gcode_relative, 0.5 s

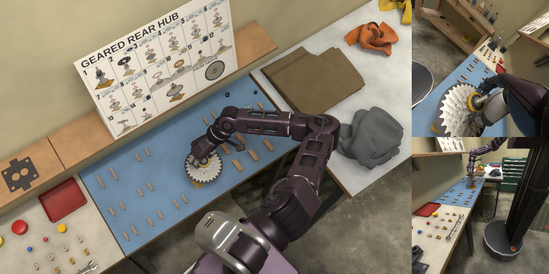R 391 -208 934, 0 0 -100, 22 98 0, 34, tips 10 17 104, 21 64 105, 6 64 105, -9 33 53, -18 33 48. Base. Camera 14 114 2256, 30 -26 -92, -67 -74 -1

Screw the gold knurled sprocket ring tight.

G91 G1 X-0.6 Y-0.3 Z-0.1 A-0.3 B0.1 C-20.3 S16.9
M100 (thumb) 5.6 2.2 -1.5
M100 (index) -0.4 -1.9 -0.3
M100 (middle) -0.2 -3.1 -1.2
M100 (ring) 0.2 0.0 -3.4
M100 (little) 0.1 0.8 -3.3
